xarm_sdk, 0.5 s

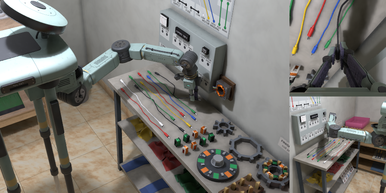R 805 -185 84, 22 0 -97, 81 55 19, 10. Base. Camera -186 -1264 1223, 42 66 -62, 85 -53 1
arm.set_servo_cartesian([805.1, -184.7, 83.9, 169.2, 7.1, 122.9])
arm.set_gripper_position(73)
base.move(0.0, 0.0, 0.0)

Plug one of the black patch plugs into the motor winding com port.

arm.set_servo_cartesian([794.0, -98.9, 128.1, 175.0, 8.9, 151.2])
arm.set_gripper_position(1)
base.move(-0.2, 0.0, 0.0)
